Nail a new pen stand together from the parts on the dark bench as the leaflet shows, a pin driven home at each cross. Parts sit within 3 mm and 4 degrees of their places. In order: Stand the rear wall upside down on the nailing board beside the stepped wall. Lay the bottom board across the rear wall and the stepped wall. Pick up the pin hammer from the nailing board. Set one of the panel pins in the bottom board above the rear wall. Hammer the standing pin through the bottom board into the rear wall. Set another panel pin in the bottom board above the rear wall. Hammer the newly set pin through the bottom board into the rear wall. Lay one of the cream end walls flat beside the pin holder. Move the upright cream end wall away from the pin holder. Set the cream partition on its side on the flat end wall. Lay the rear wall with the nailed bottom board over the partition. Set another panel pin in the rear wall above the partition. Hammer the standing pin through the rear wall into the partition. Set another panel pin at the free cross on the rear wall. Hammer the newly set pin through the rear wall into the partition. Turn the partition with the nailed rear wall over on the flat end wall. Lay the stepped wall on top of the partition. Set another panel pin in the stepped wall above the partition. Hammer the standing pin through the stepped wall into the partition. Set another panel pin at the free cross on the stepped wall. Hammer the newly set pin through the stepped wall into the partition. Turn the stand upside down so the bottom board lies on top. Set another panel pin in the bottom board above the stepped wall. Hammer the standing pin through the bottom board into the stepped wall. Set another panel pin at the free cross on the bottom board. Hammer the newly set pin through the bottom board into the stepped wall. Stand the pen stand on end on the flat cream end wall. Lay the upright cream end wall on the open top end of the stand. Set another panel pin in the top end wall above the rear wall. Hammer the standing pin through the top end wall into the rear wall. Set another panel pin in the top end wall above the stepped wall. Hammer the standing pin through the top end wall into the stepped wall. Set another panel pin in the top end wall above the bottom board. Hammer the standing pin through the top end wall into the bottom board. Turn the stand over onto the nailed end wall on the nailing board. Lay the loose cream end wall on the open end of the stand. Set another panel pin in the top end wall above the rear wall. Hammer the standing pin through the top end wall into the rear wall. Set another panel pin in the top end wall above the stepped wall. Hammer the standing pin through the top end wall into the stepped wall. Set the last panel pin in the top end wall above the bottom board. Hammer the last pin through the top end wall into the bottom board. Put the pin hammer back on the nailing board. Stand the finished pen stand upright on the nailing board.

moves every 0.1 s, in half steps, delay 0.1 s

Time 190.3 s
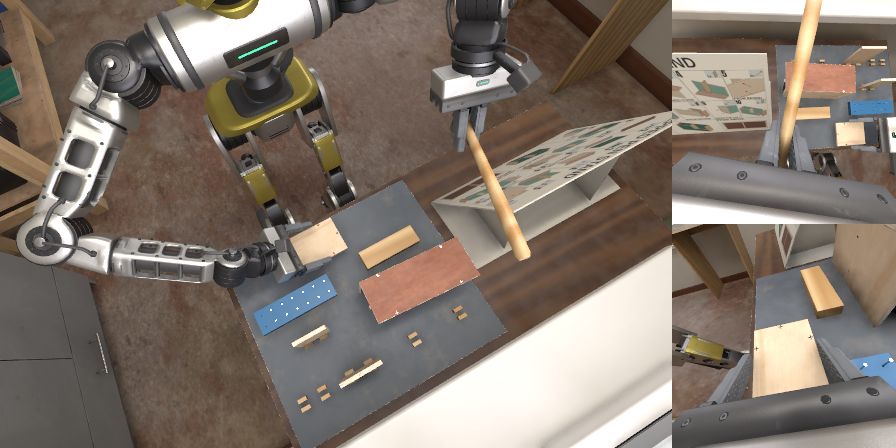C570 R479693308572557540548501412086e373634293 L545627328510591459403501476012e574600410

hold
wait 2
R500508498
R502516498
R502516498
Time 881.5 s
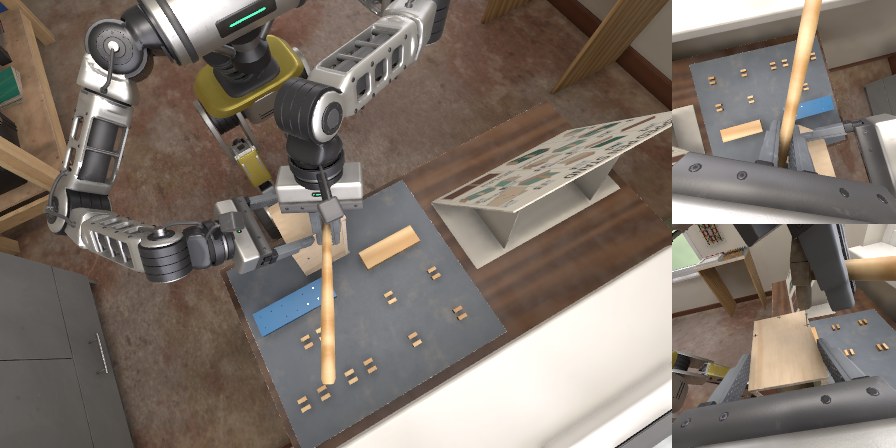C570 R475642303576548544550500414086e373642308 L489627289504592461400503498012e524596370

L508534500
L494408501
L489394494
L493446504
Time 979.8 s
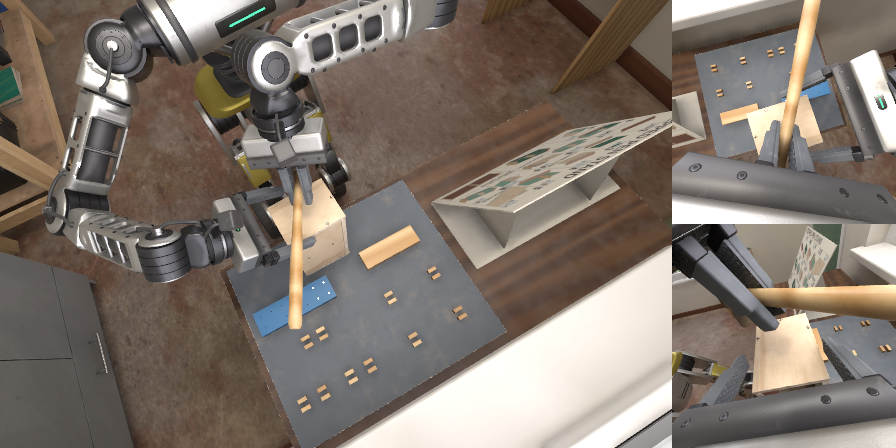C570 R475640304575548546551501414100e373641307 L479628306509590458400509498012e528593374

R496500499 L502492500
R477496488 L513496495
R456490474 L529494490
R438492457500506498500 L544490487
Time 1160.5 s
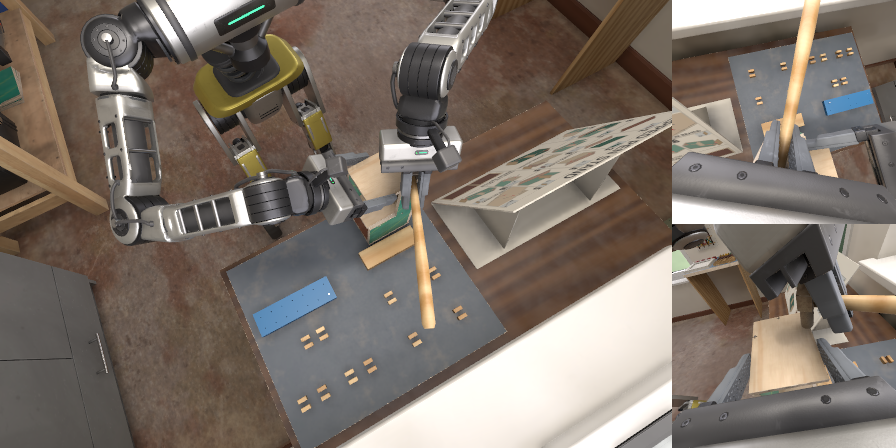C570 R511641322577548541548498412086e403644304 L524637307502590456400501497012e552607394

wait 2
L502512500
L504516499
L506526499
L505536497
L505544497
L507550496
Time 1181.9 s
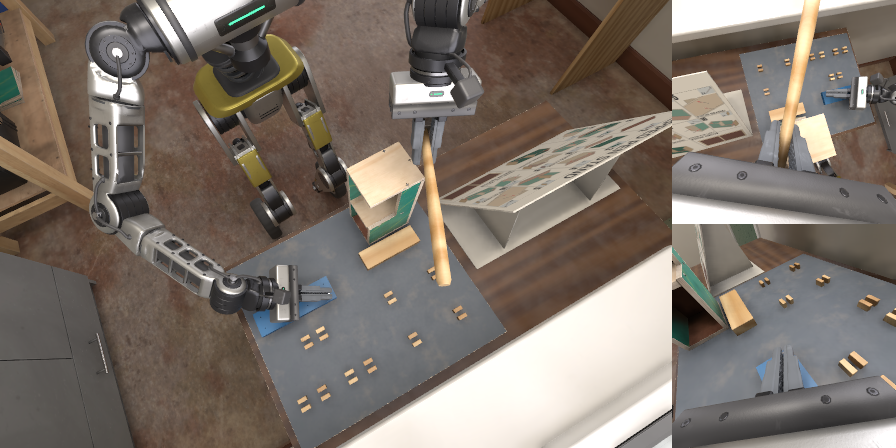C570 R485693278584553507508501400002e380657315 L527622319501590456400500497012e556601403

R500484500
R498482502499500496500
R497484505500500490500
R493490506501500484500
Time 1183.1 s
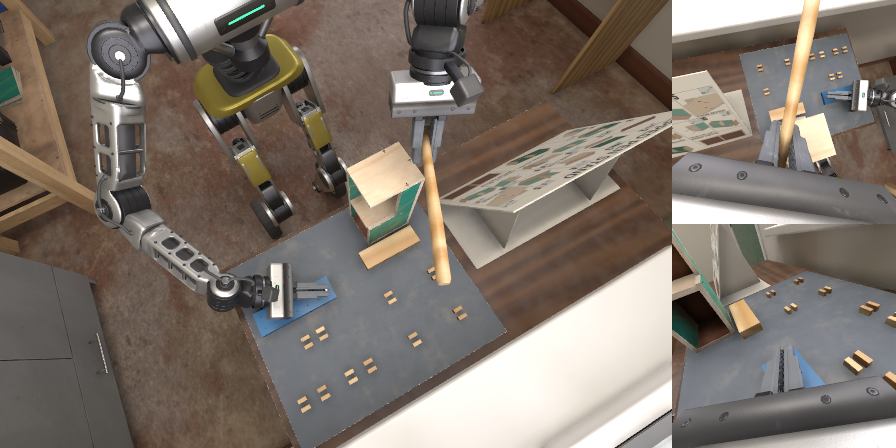C570 R484693280591541508508501400003e378662320 L527622320501590456400500497012e556601403

R498510500501500504506
hold
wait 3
R498488500500500502490
R500464500
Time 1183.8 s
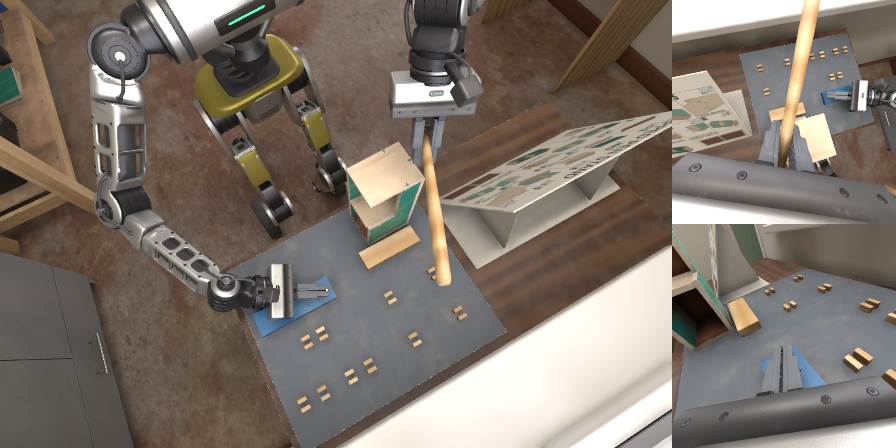C570 R484694280591542508508501400001e378662320 L527622319501590456400500497012e556601403

R502436498
R500424500498498502500
R500408500498496500500e489470476
R500396500500494500500 Le501498504
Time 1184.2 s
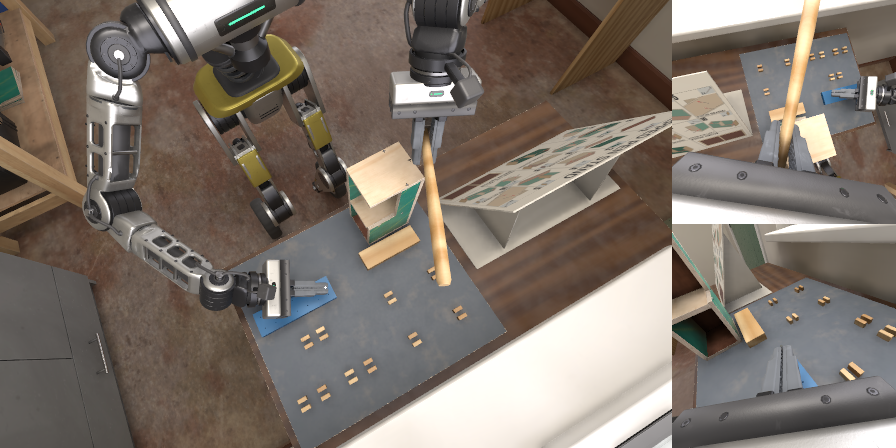C570 R484682280590543508508501400001e375657316 L527622319501590456400500497012e556601403

R500390502
R500388500500496500500
R500390500500494500500
R502388502
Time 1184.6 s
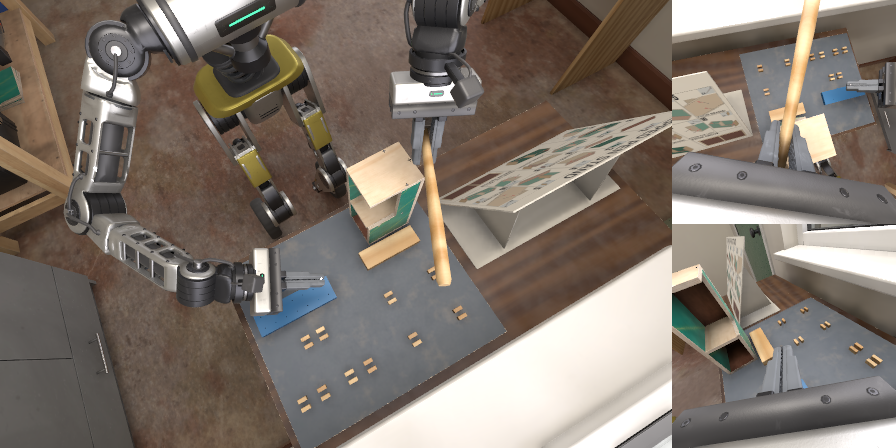C570 R484659280590543511511501401001e374649311 L527622319501590456400500497012e556601403

R511394516500494500500
R523406532500492500500
R537436550500492500500
R548468564500492498500
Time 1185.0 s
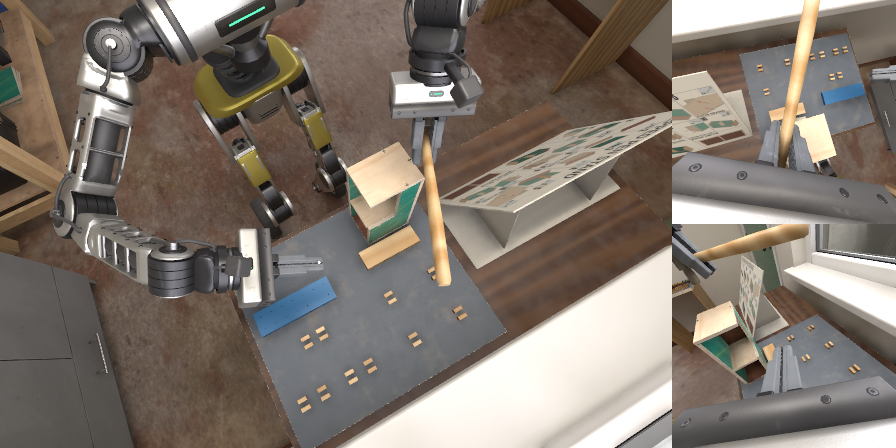C570 R486637283589543515516501401001e378640305 L527622319501590456400500497012e556601403

R552492573502492498500
R552500575502492500500
R552504575500492500500
R552504573500492500500
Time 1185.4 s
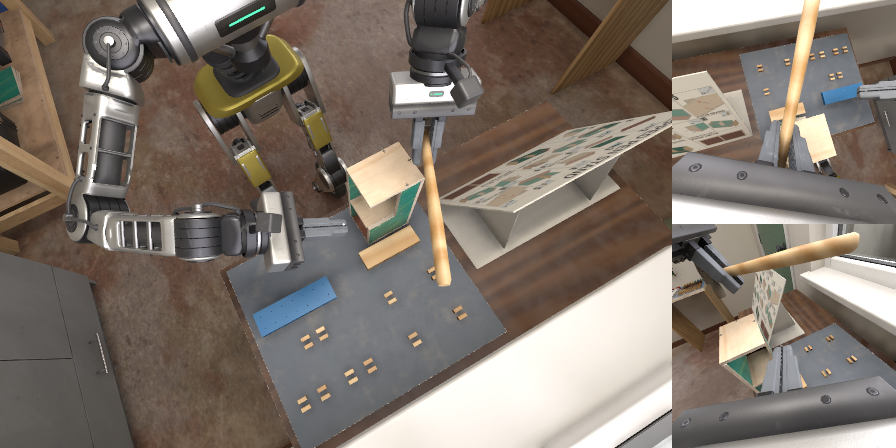C570 R497633298588543520522501402001e385640304 L527622319501590456400500497012e556601403

R552502573500492500500
R552502573500492500500
R552504573500492498500
R549504572500492498500
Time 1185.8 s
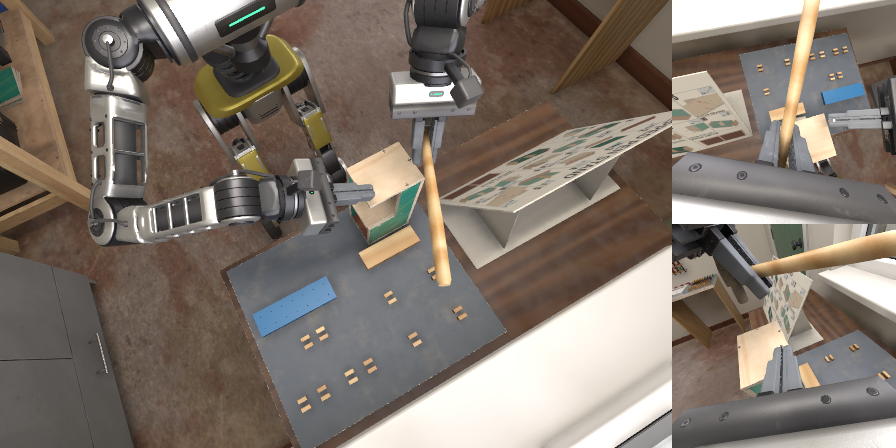C570 R508634313587543525527501404001e396642303 L527622319501590456400500497012e556601403

R541502559500494500500
R529502543500496500500
R515502523
hold
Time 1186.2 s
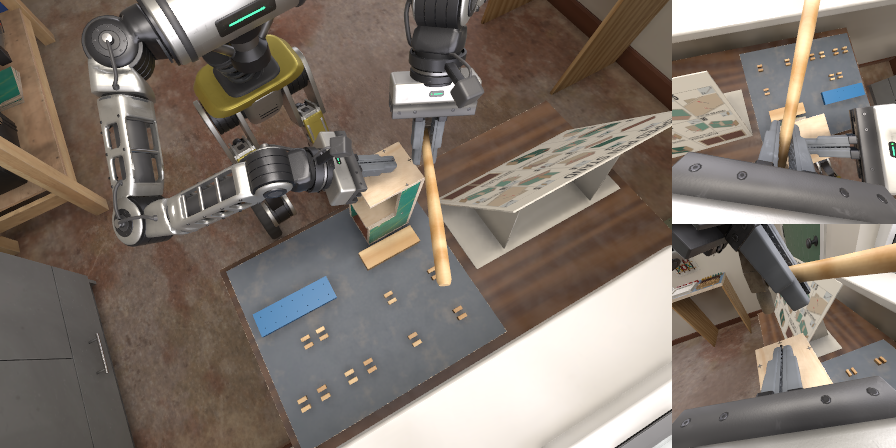C570 R517635326586543529532501405001e405643304 L527622319501590456400500497012e556601403

hold
hold
hold
R518504507 L503498504
R533508514500500498500 L503498505
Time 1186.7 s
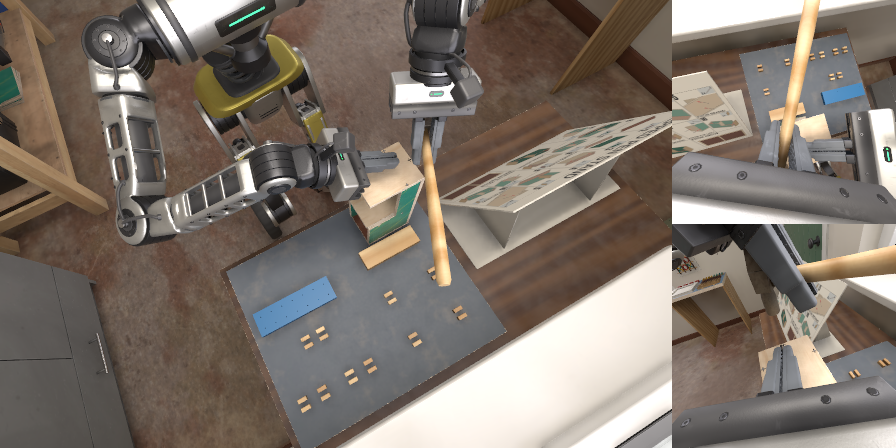C570 R518635327586542529532501405001e406643304 L527622319501590456400500497012e556601403

R538510517
R529512514
R516508509
hold
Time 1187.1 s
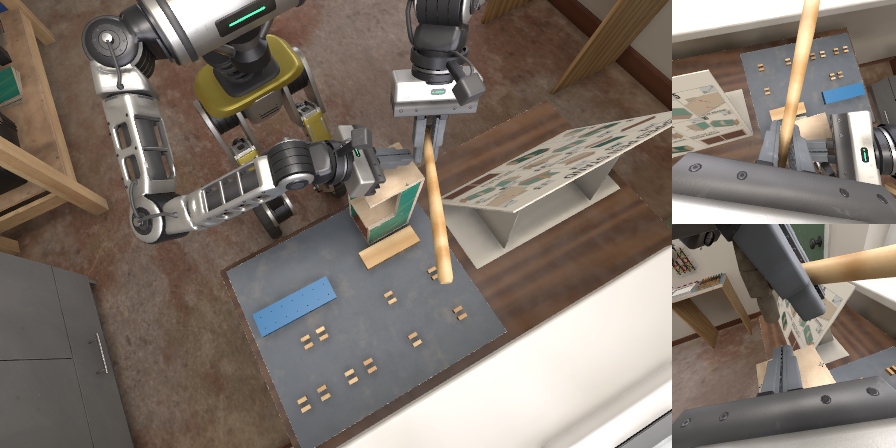C570 R525637330586542529532500405001e412644306 L527622320501590456400500497012e556601404

R500504498
R500508498
hold
R500504500500500500500
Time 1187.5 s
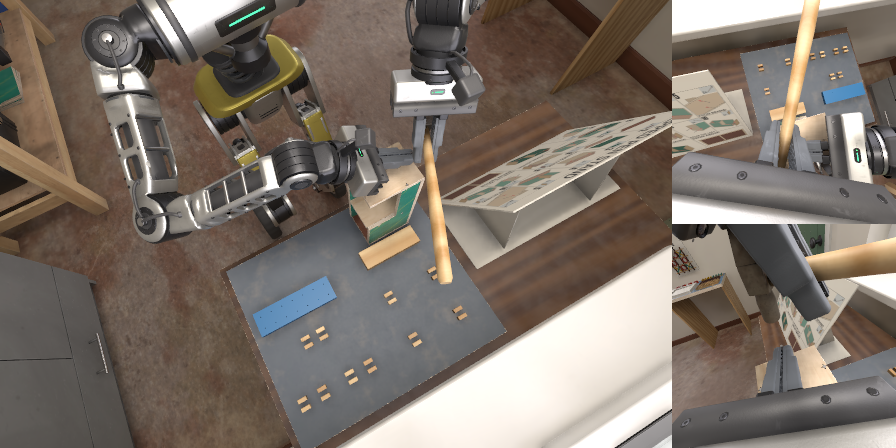C570 R525638331586541529532500405001e413644306 L527622320501590456400500497012e556601403

R502506500
R502506502
R502506502
R502508502
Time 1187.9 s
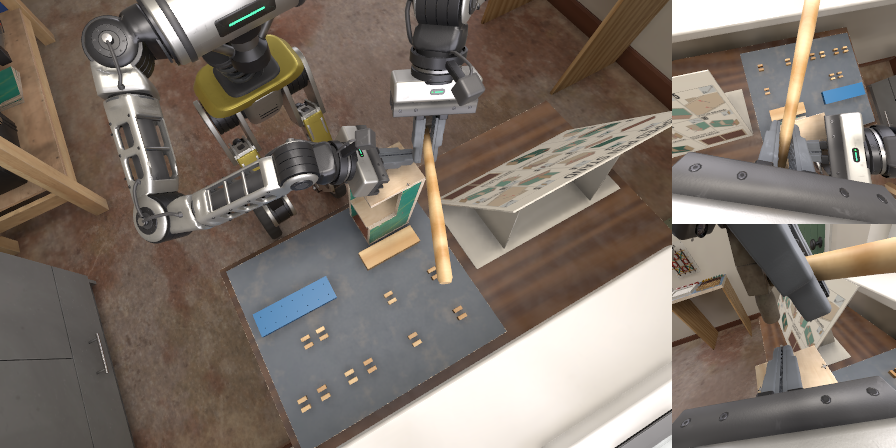C570 R526638331586541529532500405001e413645306 L527622320501590456400500497012e556601403

hold
hold
hold
L504566499
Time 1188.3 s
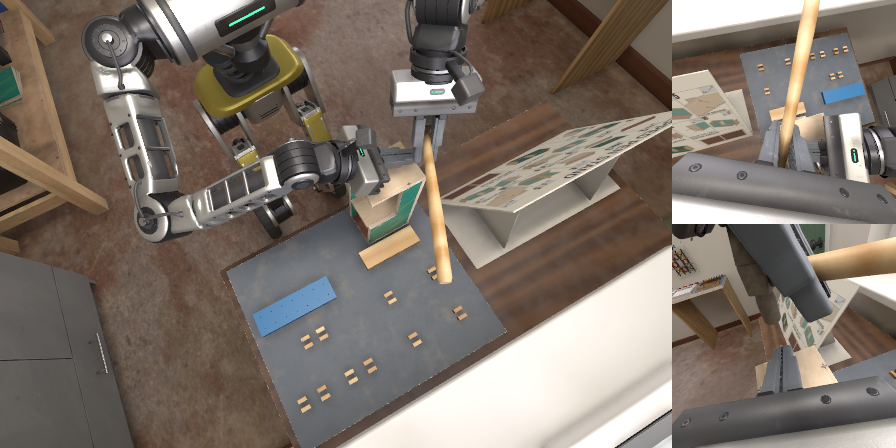C570 R526638331587541529532500405001e413645306 L527622320501590456400500497012e556601403

L504610499
R502508500500500502500 L500532500
L494446501
L499494494
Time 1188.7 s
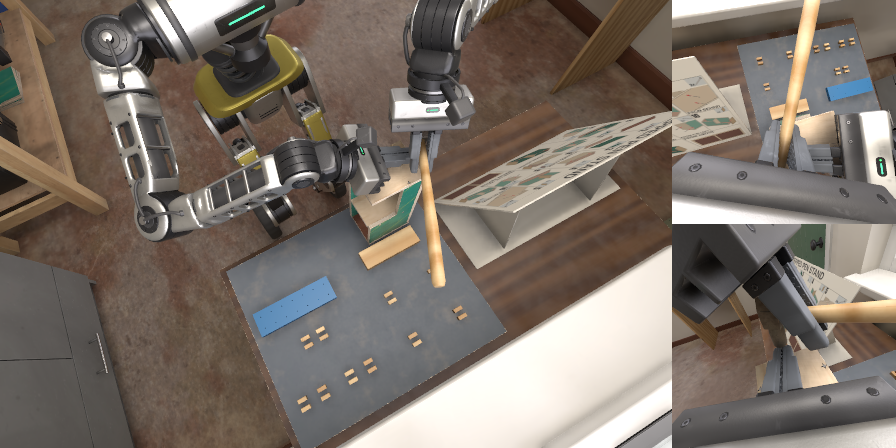C570 R526638331587540529532500405001e413645306 L527630320501590457400500497012e557605405

L504572499
L504524501
L496440501
L495444495
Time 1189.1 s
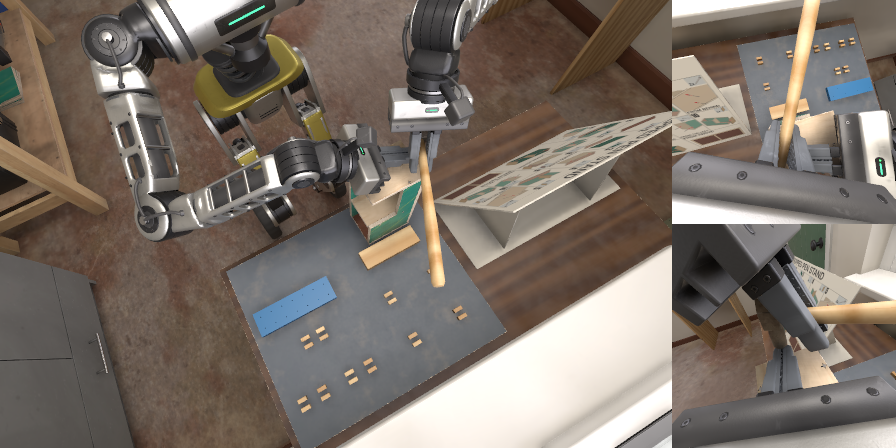C570 R526638331587540529532500405001e413645307 L527630320501590457400500497012e557606405

L498494500
L504534499
L504538499e506512511
L500528500
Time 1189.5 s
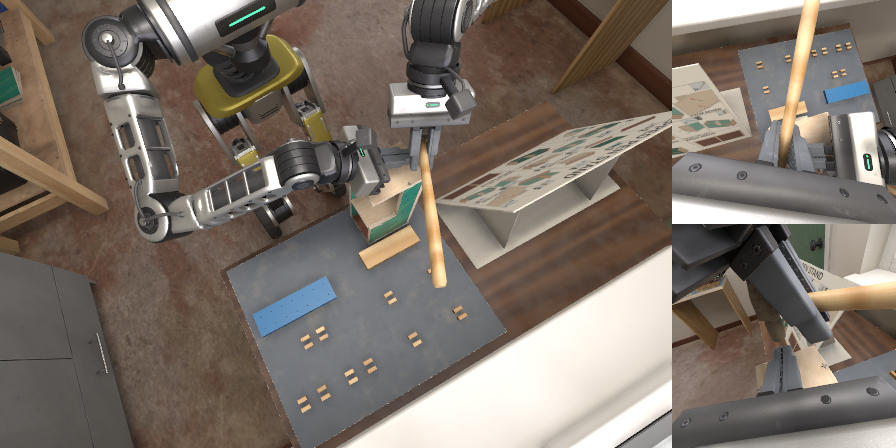C570 R526638331587540529532500405001e413645306 L527629320501590456400500497012e557604404

L500518500
L500510500
hold
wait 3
L500486500
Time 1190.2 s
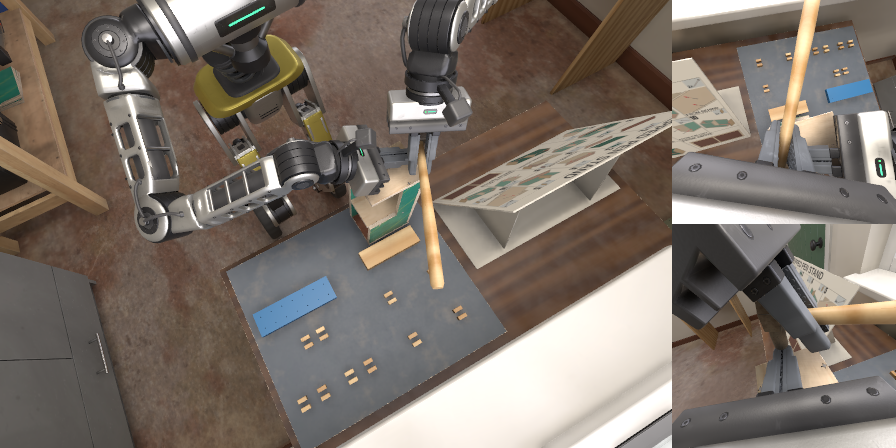C570 R526638331587540529532500405001e413645306 L527632320501590456400500497012e557605405

L500462500
L500446500498502500500
L498452502
L500472502
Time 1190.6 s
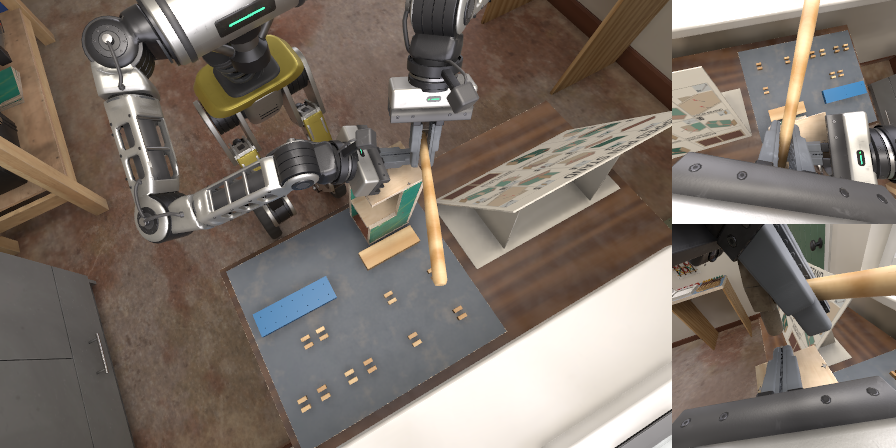C570 R526638331587540529532500405001e413645306 L527624320501590456400500498012e557602404

hold
L500498500
hold
L500510498
L505570497
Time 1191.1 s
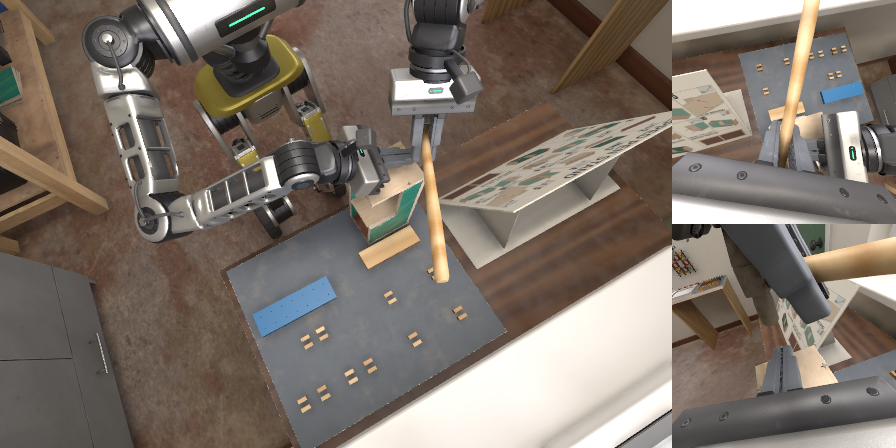C570 R526638331587540529532500405001e413645306 L527622320501590456400500498012e556601404

L507612496500498500500
L502524500
L494440501
L500494492
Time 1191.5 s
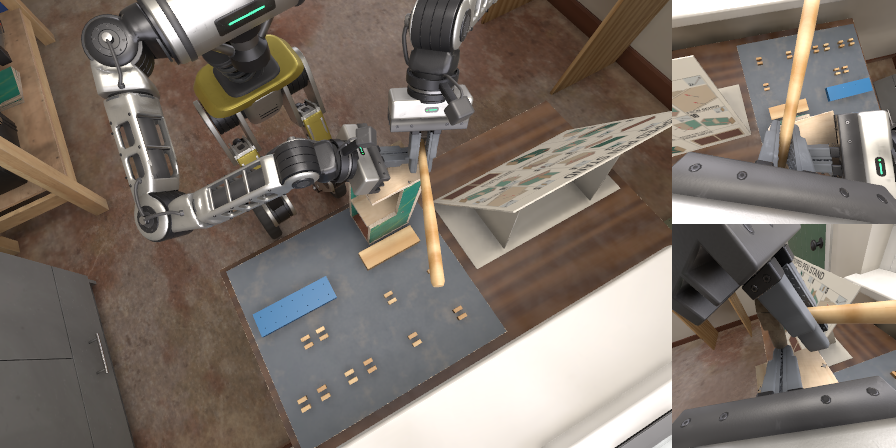C570 R526638331587540529532500405001e413645306 L527630320501590456400500497012e557606405

L506578499
L504526501500500500500
L496442503
L499494494e501492504
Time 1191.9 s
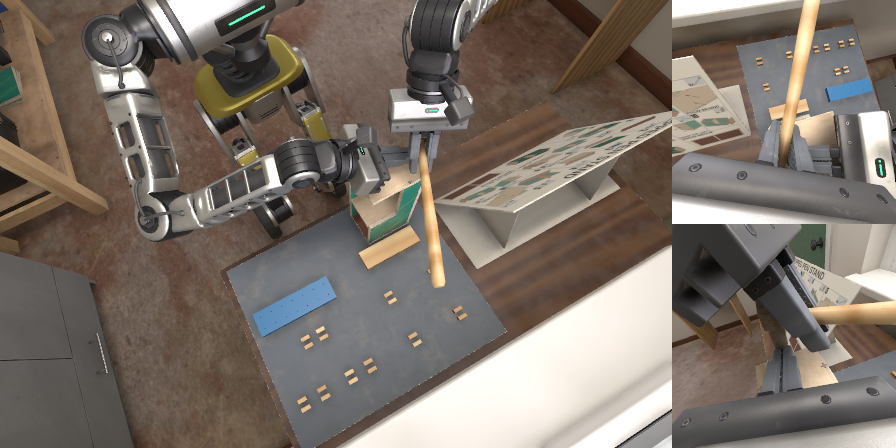C570 R526638331587540529532500405001e413645307 L527630320501590456400500497012e557606405

L506578499
L506526501
L496434501
L495436495
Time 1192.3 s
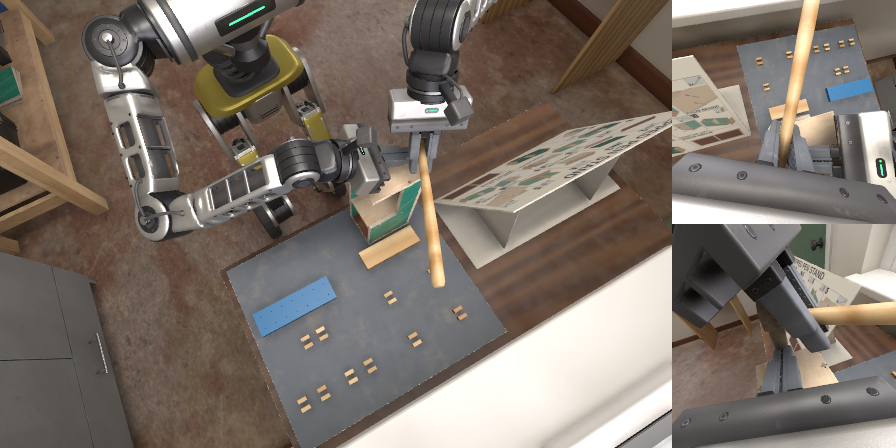C570 R526638331587540529532500405001e413645307 L527630320501590456400500497012e558605405

L496492503
L504540499
L504546497
L502534500
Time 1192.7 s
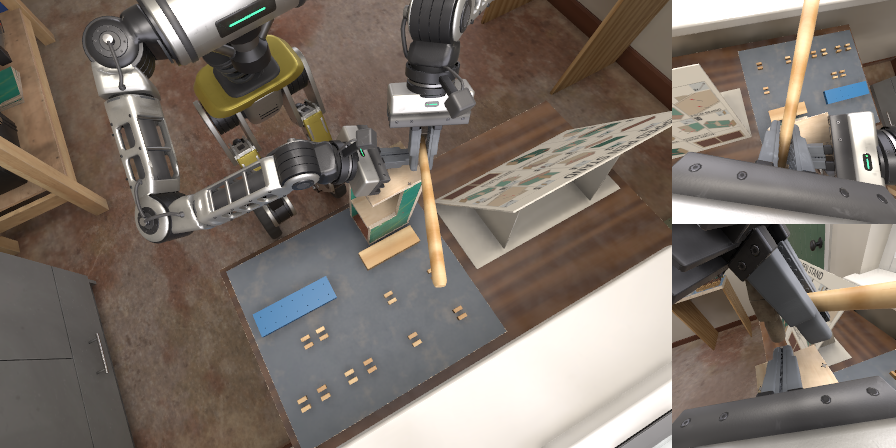C570 R526638331587540529532500405001e413645306 L527629320502589455400500497012e557604404

L500522502
L502512500
hold
hold
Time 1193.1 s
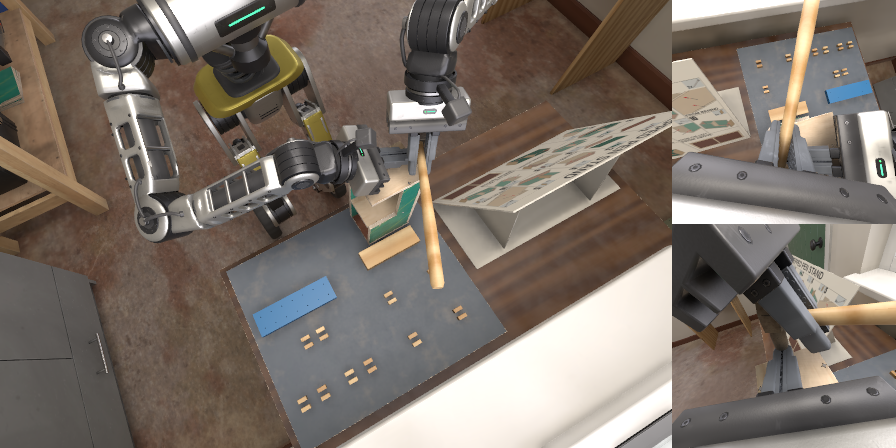C570 R526638331587540529532500405001e413645306 L527632320501589455400500497012e558606405

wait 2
L500488500
L500466500
L498448500
L498450502
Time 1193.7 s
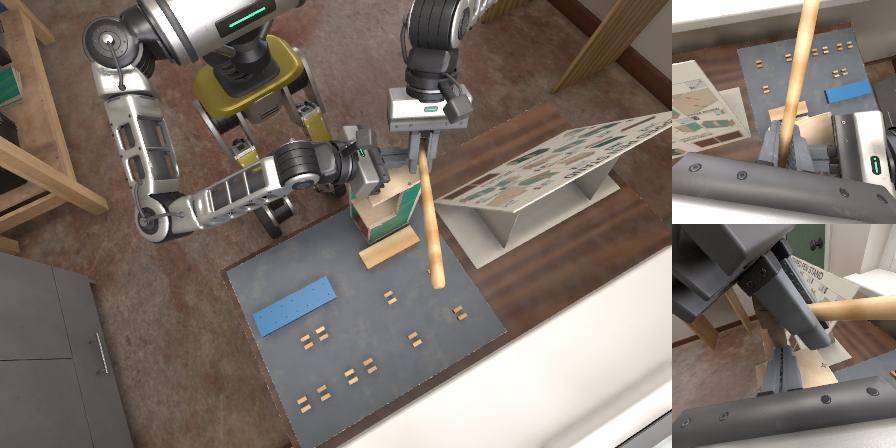C570 R526638331587540529532500405001e413645306 L527629320502589455400500497012e557605405

L500470502
L500490500
hold
hold
R500502500
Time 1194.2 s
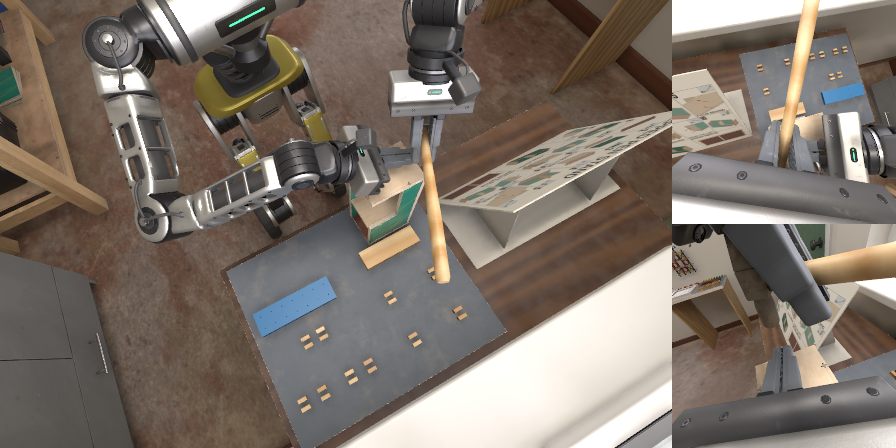C570 R526638331587540529532500405001e413645306 L526622320502589455400500497012e556601404

R500500500
hold
R500500500500500500512
hold
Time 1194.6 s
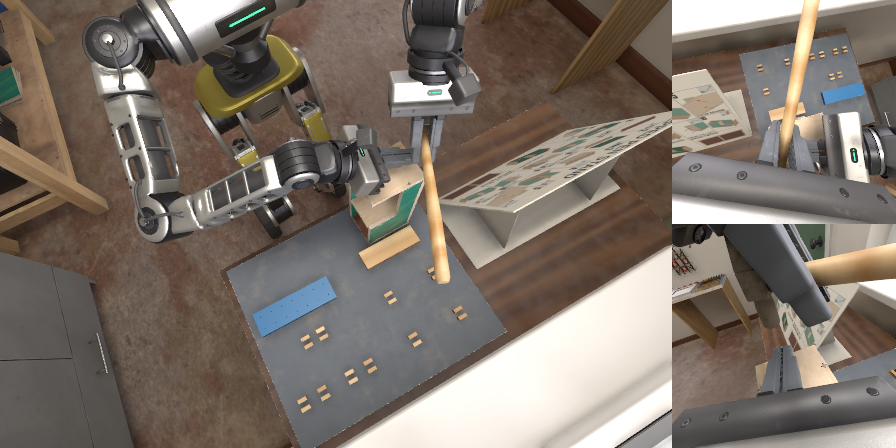C570 R526638331586541529532501405001e413645306 L527622320502589455400500497012e556601404

hold
R500500500
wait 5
R500498500
R498496500
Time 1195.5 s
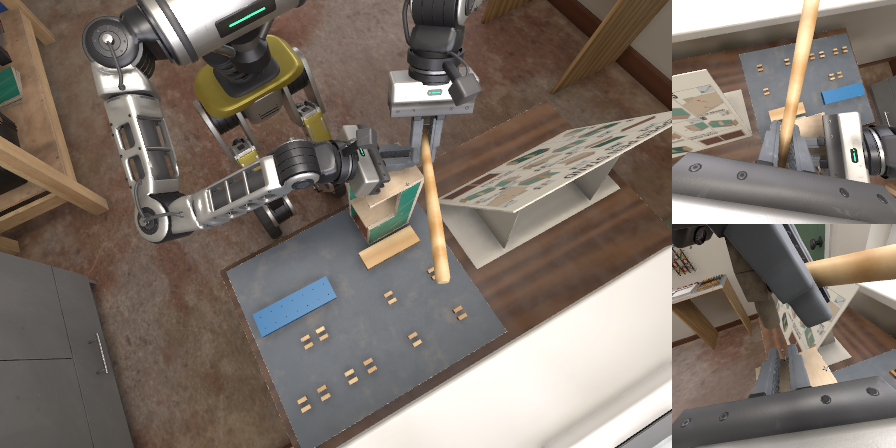C570 R526638331586541529532501405013e413645306 L527622320502589455400500497012e556601404

R487496497
R473496489500498500540
R463496481497488505540
R461494477496478511540
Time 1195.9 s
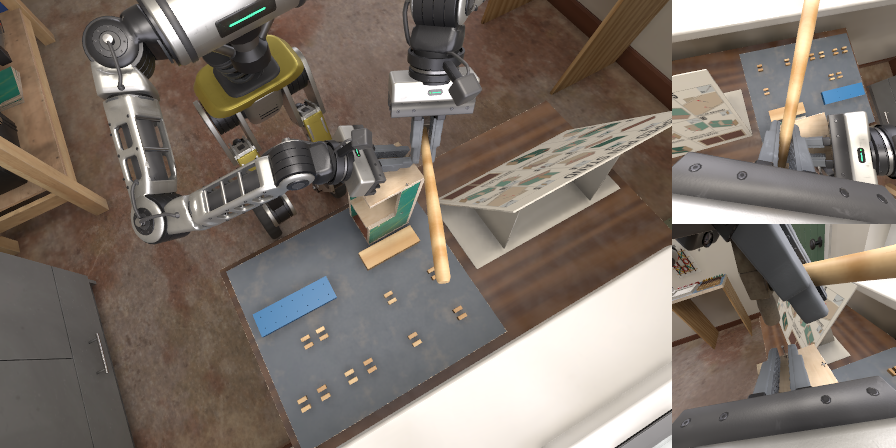C570 R523637330586541530532501405021e411645306 L527622320501589455400500497012e556601404

R463492477496476511540
R470494482496478509540
R482496489497486505516
R495500497
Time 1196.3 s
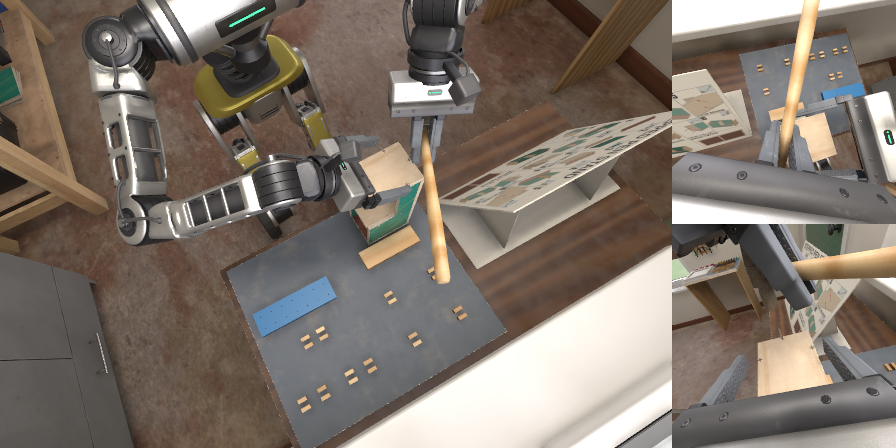C570 R515636325577548541547500412101e408640303 L527622320502589455400500497012e556601404

R502512500
R502522502
R503526504
R503524504
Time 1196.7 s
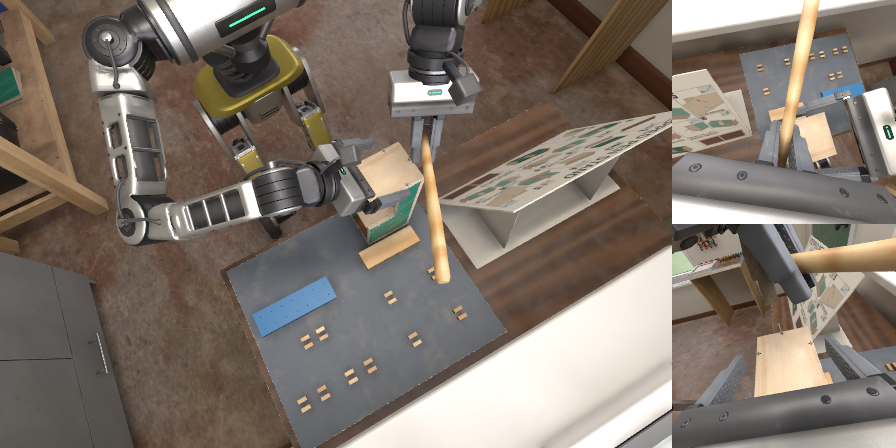C570 R515638325576548543549500413106e408641303 L527622320501589455400500497012e556601404

R502514502
hold
hold
R500500500500500500485
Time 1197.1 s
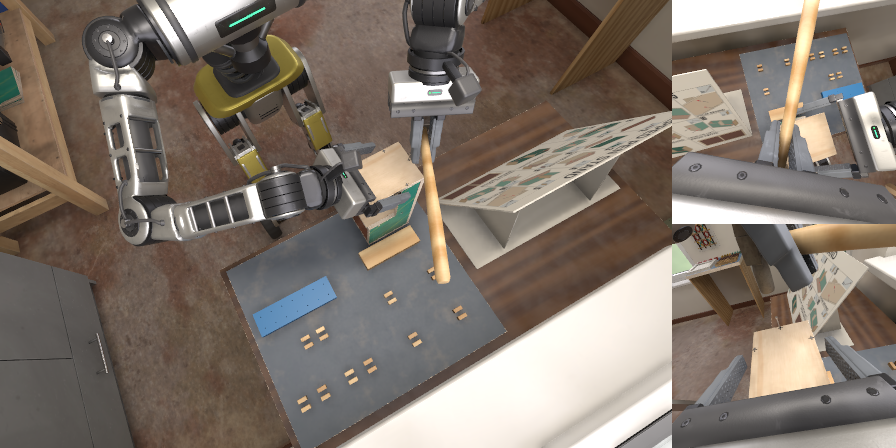C570 R515641325576548543549500413106e407643304 L527622320502589455400500497012e556601404

hold
hold
hold
R500500502500500500488
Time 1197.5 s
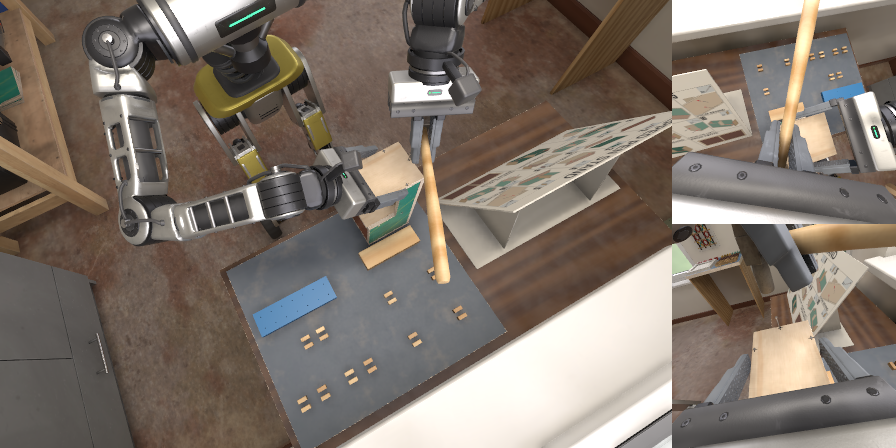C570 R515641325576548543549500413091e407643304 L527622320501589455400500497012e556601404

hold
R500500500
hold
R500500500500500500493
R502500502
R502502502
R505502503
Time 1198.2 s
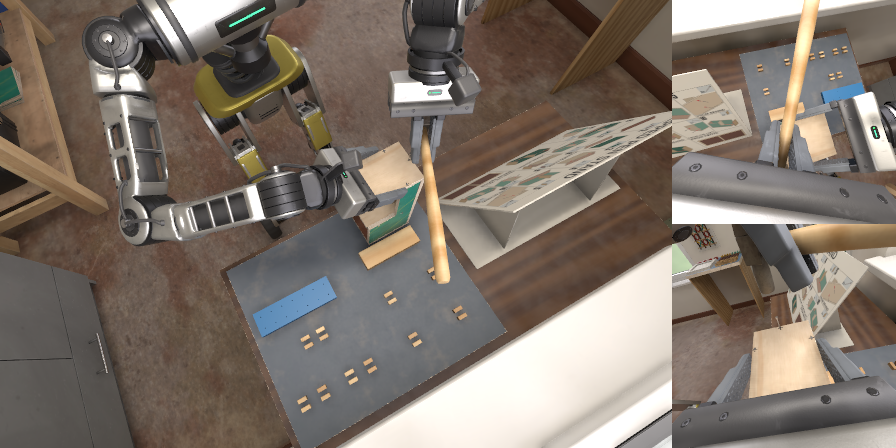C570 R516641325576549543549500413086e408643304 L526622320502589455400500497012e556601404

R505504503
hold
hold
hold
L502568500
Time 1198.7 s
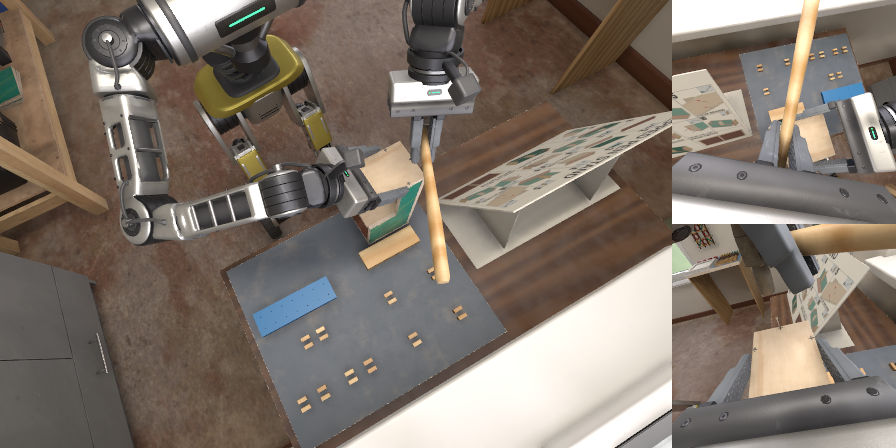C570 R516641326576549543549500413086e408642304 L526622320502589455400500497012e556601404

L502614500500502502500
L498530502
L495440503
L499494494
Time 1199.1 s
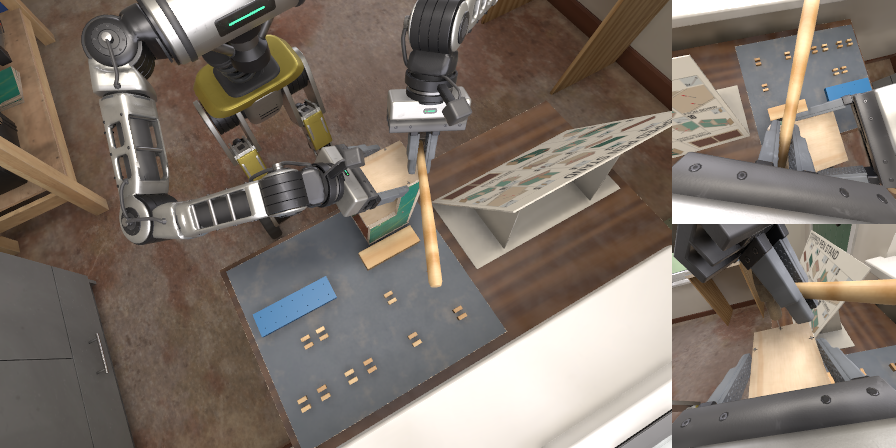C570 R516641326576548543549500413086e408643304 L526632321500590457400499498012e558606405

L502578500e509530514
L504520501
L498430502
L500492492
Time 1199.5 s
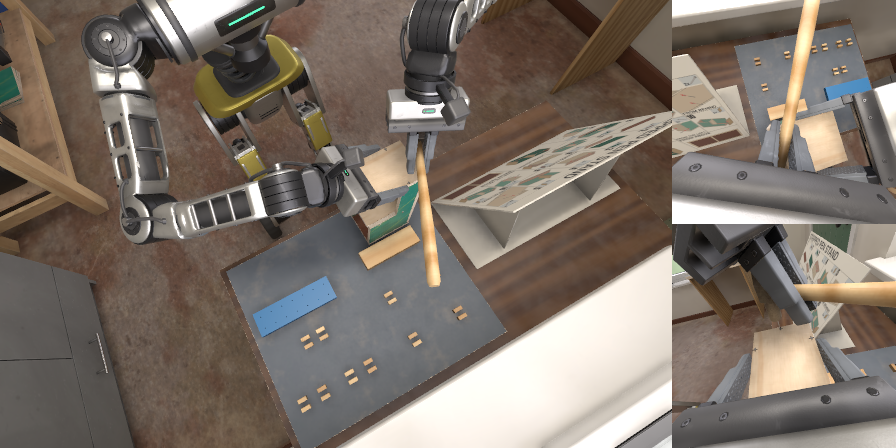C570 R516641326577548543549500413086e408643304 L526632321500590457400499498012e558605405

L502592500
L504528501
L496424503
L500492492
